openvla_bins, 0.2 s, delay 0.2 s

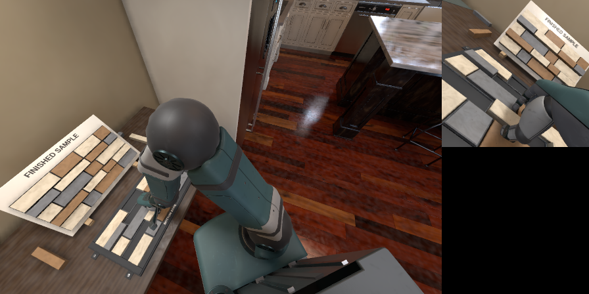R -287 262 694, -3 65 76, -92 -32 24, 22, tips 15 21 124, 15 73 126, 7 43 73. Base. Camera 1573, 0 -60 -80

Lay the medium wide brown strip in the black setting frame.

127 120 114 128 127 127 81 127 122 128 128 134 128 128 128 128 128 128 128
